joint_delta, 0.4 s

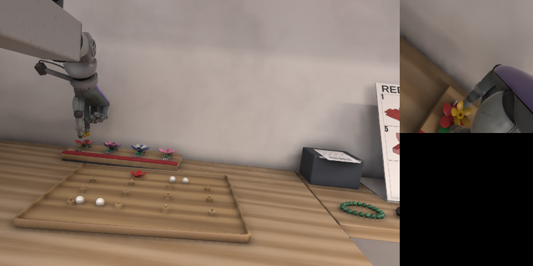R joints -16 88 294 -4 -54 8, 891 248 69, -5 -1 -100, 98 17 -5, 13, tips 15 23 122, 15 66 122, 6 35 84, -9 30 75, -18 32 67. Torso joints 627. Base. Camera 147 -200 225, 97 18 -16, 20 -98 9

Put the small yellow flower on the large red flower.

R502501518509451494487t500503500i500497500m500500500r500500500l501500500 B500500500
